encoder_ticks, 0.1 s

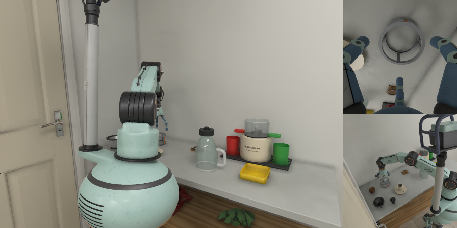R joints -35 58 54 -4 63 53, 540 386 112, 0 1 -100, 96 -29 0, 121, tips 0 -69 146, 59 34 147, -60 35 147. Torso joints 298. Base. Camera -547 -523 449, 80 58 -17, 58 -81 -2
1651,2704,2658,2005,2768,2656,121,0,-69,146,59,34,147,-60,35,147,298,0,0,2048

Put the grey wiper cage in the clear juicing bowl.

1650,2705,2657,2006,2764,2657,122,0,-69,147,60,35,147,-60,35,147,298,0,0,2048
